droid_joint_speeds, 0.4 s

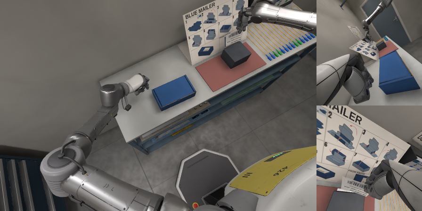R joints 49 64 -55 85 59 -68 56, 705 -468 1041, -23 9 -97, 90 -37 -24, 0, tips 17 42 133, 23 53 134, 6 55 135, -11 52 131. L joints 64 57 -98 82 -2 28 69, 658 151 1011, 10 -33 -94, -26 90 -34, 0, tips 22 -48 87, 19 -51 134, 7 -47 81, -11 -43 71. Torso joints 892. Base. Camera 245 238 1786, 35 -11 -93, -47 -88 -7

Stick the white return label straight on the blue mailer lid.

[0.00, 0.00, 0.00, 0.02, 0.01, 0.00, -0.03, 1.00, -0.002, -0.010, 0.005, 0.000, 0.008, 0.005, 0.001, 0.001, 0.000, 0.000, 0.000, 0.000, 0.01, -0.01, -0.01, -0.01, 0.00, 0.02, 0.00, 1.00, 0.000, 0.000, 0.000, 0.000, 0.000, 0.000, 0.000, 0.000, 0.000, 0.000, 0.000, 0.000, 0.000, 0.000, 0.000, 0.000]
